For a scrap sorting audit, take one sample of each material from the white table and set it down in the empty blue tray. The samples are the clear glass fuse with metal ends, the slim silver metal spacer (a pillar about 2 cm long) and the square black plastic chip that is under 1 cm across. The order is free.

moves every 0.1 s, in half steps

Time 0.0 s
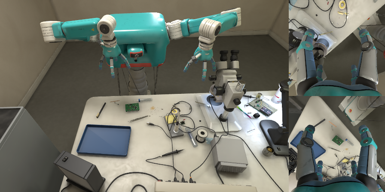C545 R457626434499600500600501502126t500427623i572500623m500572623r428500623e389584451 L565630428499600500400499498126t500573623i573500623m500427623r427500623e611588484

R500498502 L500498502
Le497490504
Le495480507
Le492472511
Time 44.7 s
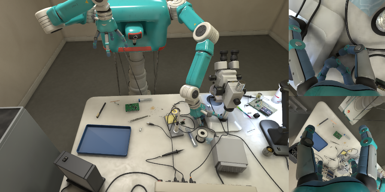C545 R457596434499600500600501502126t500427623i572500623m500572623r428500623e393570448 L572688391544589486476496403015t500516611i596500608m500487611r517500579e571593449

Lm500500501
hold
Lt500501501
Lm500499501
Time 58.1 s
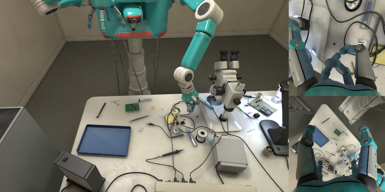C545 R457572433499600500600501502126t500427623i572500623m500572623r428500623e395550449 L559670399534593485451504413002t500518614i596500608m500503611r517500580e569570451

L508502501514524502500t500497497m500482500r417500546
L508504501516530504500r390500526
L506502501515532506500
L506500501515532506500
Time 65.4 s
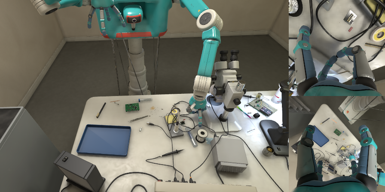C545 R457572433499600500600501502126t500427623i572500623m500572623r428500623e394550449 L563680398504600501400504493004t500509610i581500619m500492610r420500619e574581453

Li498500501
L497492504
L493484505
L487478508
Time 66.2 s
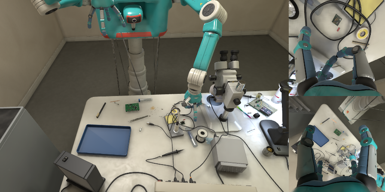C545 R457572433499600500600501502126t500427623i572500623m500572623r428500623e394550449 L555672403504600500400504493004t500509610i580500620m500492610r421500620e575571452

L450476535497486504500
L444482534493476503500
L441486528491470503500e486472496
L436488521491468505500
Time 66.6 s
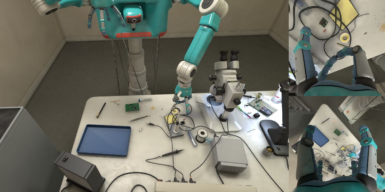C545 R457572434499600500600501502126t500427623i572500623m500572623r428500623e395550449 L543669409501600496403500474004t500509610i580500620m500492610r421500620e573563451

L435492515491466507500
Re500498500 L434494508491464507500e471496492
L435496504491464507500e473502494
L435498502491466509500
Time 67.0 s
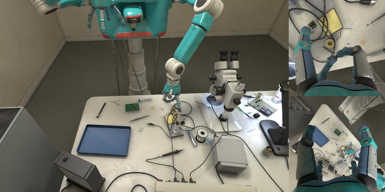C545 R457572434499600500600501502126t500427623i572500623m500572623r428500623e395549449 L528669410497599489413492451004t500509610i580500620m500492610r421500620e567561450

L435498500491466509500
L436498498493466509500
Re500500500 L434498496493466509500e460508494
L435498490493466509500e466516497
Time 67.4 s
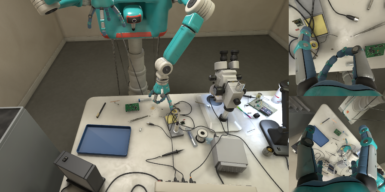C545 R457572434499600500600501502126t500427623i572500623m500572623r428500623e394550449 L513669409494598482429484431004t500509610i580500620m500492610r421500620e557562448

L437500487492466511500
L438502483492466511500
L439502477492466513500
L441504473492466513500
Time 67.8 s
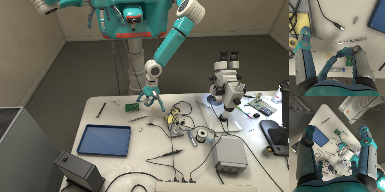C545 R457572434499600500600501502126t500427623i572500623m500572623r428500623e394550449 L500670404491596475451474417004t500509610i580500620m500492610r421500620e548566448

L444504469494468513500
L446506468494472511500
L450506468495478509500
L455504473497486506500
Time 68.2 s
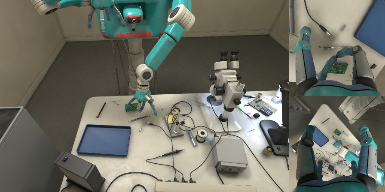C545 R457572433499600500600501502126t500427623i572500623m500572623r428500623e394550449 L488672397488595470470468410004t500509610i580500620m500492610r421500620e539573449

L461502476497492504500
L469502479
L476500484500500500500
L483500491
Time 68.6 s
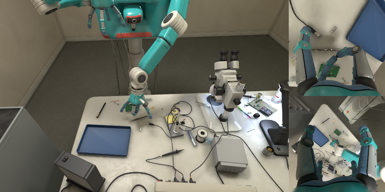C545 R457572433499600500600501502126t500427623i572500623m500572623r428500623e394550449 L482672393488595470473468409004t500509610i580500620m500492610r421500620e532581451

hold
hold
L502496500
hold
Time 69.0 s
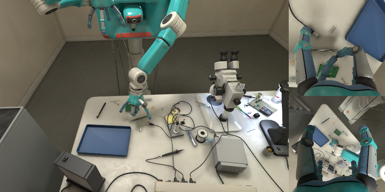C545 R457572433499600500600501502126t500427623i572500623m500572623r428500623e394550449 L481673393488595470473468409004t500509610i580500620m500492610r421500620e531582452

R500498502
R500500502
R500504502 L500496502
R500506502e500510500 Le500498498
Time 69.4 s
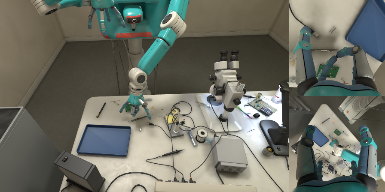C545 R457573433499600500600501502126t500427623i572500623m500572623r428500623e394550449 L481672393488595470473468409004t500509610i580500620m500492610r421500620e531582452

R499506504e500510500
R501508504e500512500 L500496502
R502512502e500516498 Le505500495
R500514502e500520498 Le507500495
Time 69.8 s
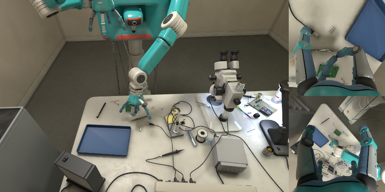C545 R457576434499600500600501502126t500427623i572500623m500572623r428500623e394553448 L481672393488595470473468409004t500509610i580500620m500492610r421500620e532581451

R500516502e500522498 Le507502495
R500518502e500522498 Le507500495
R500522502e500524498 Le507500495
R500524502e500526498 L500496502e507502493
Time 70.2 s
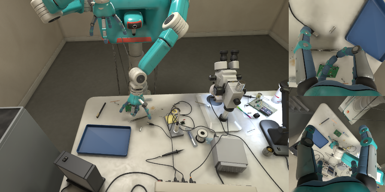C545 R457581433499600500600501502126t500427623i572500623m500572623r428500623e394558448 L481672393488595470473467410004t500509610i580500620m500492610r421500620e533582450

R500526502e500528498 Le509502493
R500528502e500532498 Le507502495
R500528502e500532498 Le509502495
R500532502e500534498 Le509504495
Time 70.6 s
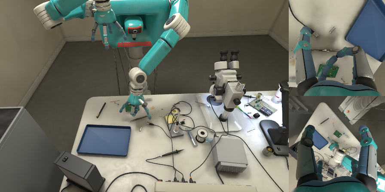C545 R457588433499600500600501502126t500427623i572500623m500572623r428500623e394565448 L481672393488595470473468409004t500509610i580500620m500492610r421500620e535582448

R500534502e501538496 Le511506496
R502534502e501538496 Le511506496
R501536504e501540496 Le509506497
R500536502e499540496 L502496502e509506495
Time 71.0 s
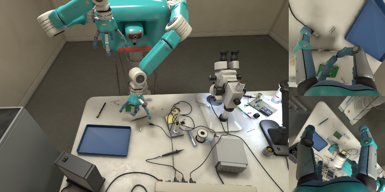C545 R457596434499600500600501502126t500427623i572500623m500572623r428500623e394573447 L481672393488595470473467410004t500509610i580500620m500492610r421500620e537583447

R500538502e499542496 Le511508496
R500542502e499544496 Le510512498
R500542502e499544496 Le510512498
R500542502e499546494 Le508512499
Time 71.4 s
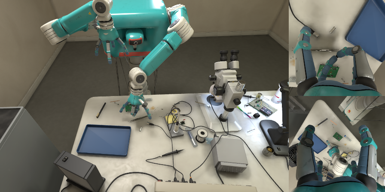C545 R457606433499600500600501502126t500427623i572500623m500572623r428500623e394583446 L482672393488595470473468409004t500509610i580500620m500492610r421500620e539585447

R500542502e501546494 Le510514498
R500542502e499544494 Le508512499
R500544502e499544494 L500496502e508514499
R500544502e499546494 Le510516499
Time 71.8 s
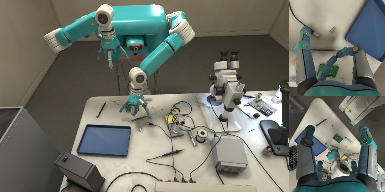C545 R457617433499600500600501502126t500427623i572500623m500572623r428500623e394593445 L481672393488595470473468409004t500509610i580500620m500492610r421500620e541588446

R500544502e499546494 Le510516499
R500544502e499546494 Le510516499
R500540502e499542494 Le508516499
R500534502e499538494 Le508516499
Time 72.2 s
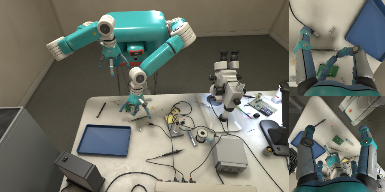C545 R457626433499600500600501502126t500427623i572500623m500572623r428500623e393602444 L481672393488595470473468409004t500509610i580500620m500492610r421500620e543591446

R502532502e501536494 Le508516499
R502530502e501534494 Le506514501
R500536502e499540492 Le506516501
R498540502502500500500e499544492 Le508520499
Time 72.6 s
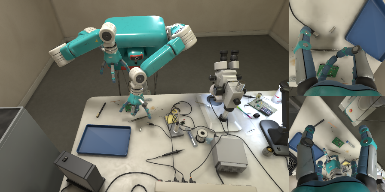C545 R457635433499600500600501502126t500427623i572500623m500572623r428500623e393611442 L481672393488595470473468409004t500509610i580500620m500492610r421500620e545595446

R500534502e499538492 Le508518499
R502530502e499534492 Le508518499
R500532502e499538492 Le508518499
R500532502e499536492 Le506518501
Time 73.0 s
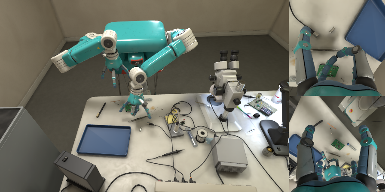C545 R457642433499600501600501502126t500427623i572500623m500572623r428500623e393619440 L481672393488595470473468409004t500509610i580500620m500492610r421500620e547599446

R500534502e499538492 Le506520501
R500534502e499540490 Le508524499
R500534500e501540490 Le508524499
R500532502e501540490 L500498502e506522499
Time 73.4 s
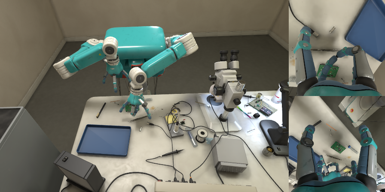C545 R457650433499600501600501502126t500427623i572500623m500572623r428500623e393627438 L481672393488595470473468409004t500509610i580500620m500492610r421500620e548603446

R499530504e501536490 Le506520499
R502528502e499534492 Le504520499
R502528502e501532492 Le504522499
R500526502e499530492 L500498500e504520499
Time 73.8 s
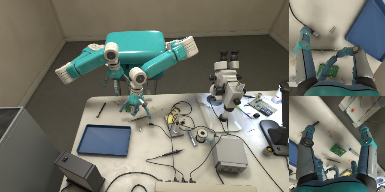C545 R457657433499600501600501502126t500427623i572500623m500572623r428500623e393635436 L481672393488595470473468409004t500509610i580500620m500492610r421500620e549608446

R500524502e499528492 Le504518499
R500520502e499524494 Le502514498
R500518502e499524494 Le502514498
R500516502e499520494 Le502514498
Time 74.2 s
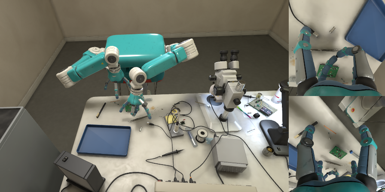C545 R457662434499600500600501502126t500427623i572500623m500572623r428500623e393640435 L481672393488595470473468409004t500509610i580500620m500492610r421500620e550611446

R500516502e501518494 L500500502e502514498
R500512502e501516496 Le502510500
R500508502498500500500e501514496
R500508500
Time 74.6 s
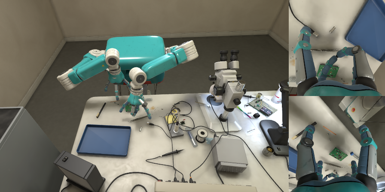C545 R457665434499600500600501502126t500427623i572500623m500572623r428500623e393643434 L481672393488595470473468409004t500509610i580500620m500492610r421500620e550613446

Re500506498 L500500500e500506498
R502502502 Le500506498
hold
L500496502
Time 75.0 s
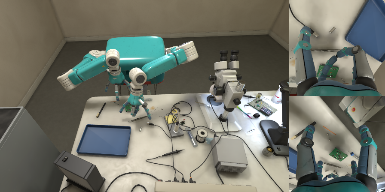C545 R457665434499600500600501502126t500427623i572500623m500572623r428500623e393644434 L481672393488595470473468409004t500509610i580500620m500492610r421500620e550614446

hold
R500500502
hold
hold
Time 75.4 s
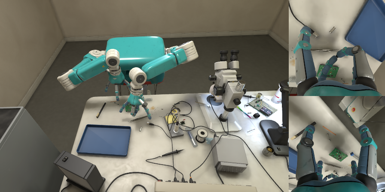C545 R457666434499600500600501502126t500427623i572500623m500572623r428500623e393644434 L481672393488595470473468409004t500509610i580500620m500492610r421500620e550614446

Ri504500498r496500498
Ri512500494r488500494
Ri512500494r488500494
Ri519500488r481500488
Ri516500489r484500489
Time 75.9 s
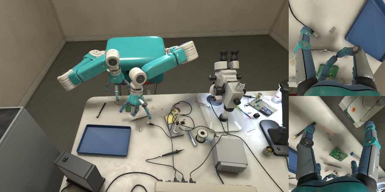C545 R457666434499600500600501502126t500427623i585500617m500572623r415500617e393644434 L481672393488595470473468409004t500509610i580500620m500492610r421500620e550614446

Ri511500492r489500492
Ri506500495r494500495
Ri502500498r498500498
L500498502
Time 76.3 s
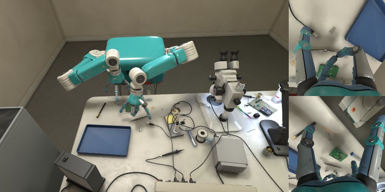C545 R457666434499600500600501502126t500427623i596500609m500572623r404500609e393644434 L481672393488595470473468409004t500509610i580500620m500492610r421500620e550614446

L500498502498500500500e507516491
Ri502500498r498500498 Le513528484
Le511532481
R500496502 Le511534481
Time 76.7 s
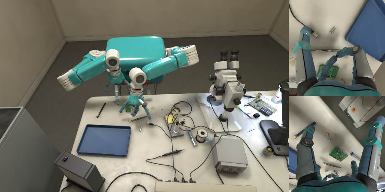C545 R457666434499600500600501502126t500427623i594500610m500572623r406500610e393644434 L481673393488594469472467410004t500509610i580500620m500492610r421500620e552618443

Rt500508500i502500498m500493500r498500498 L499496496e504530484
Rt500512500m500488500 L494498487e494522489
Rt500512500 L487502478498500500500
Rt500509499m500490499 L482504471498500502500
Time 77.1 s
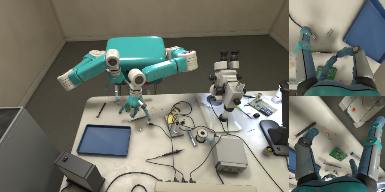C545 R457666434499600500600501502110t500438623i594500611m500562624r406500611e393644434 L480673390488594469473467410004t500509610i580500620m500492610r421500620e551623440

Rt500507500m500490500 L479504465496500501500
Rt500505500m500489500 L476504456496500501500
Rt500505500m500488500 L475506450496500501500
Rt500506500m500489500 L472508445494500501500
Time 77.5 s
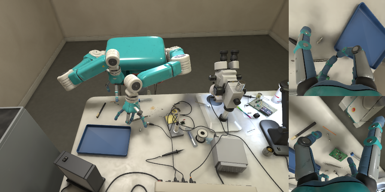C545 R457666434499600500600501502092t500445623i594500611m500551623r406500611e393644434 L475675380487594467473465410004t500509610i580500620m500492610r421500620e542628438

Rt500507500m500489496 L470508443494500501500
Rt500508500m500488493 L470512445
Rt500508500m500488490 L475520454
Rt500508498m500488491 L482526469
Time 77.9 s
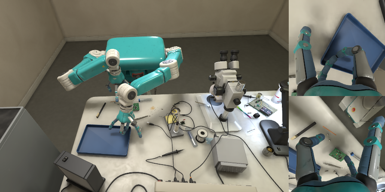C545 R457666434499600500600501502068t500454623i594500611m500536617r406500611e393644434 L469678369487593465473463411004t500509610i580500620m500492610r421500620e527636438

Rt500508495m500489494 L491528480
Rt500510492m500489497 L494528489
Rt500511490m500491499 L497524495
Rt500511492m500489499 L500516500
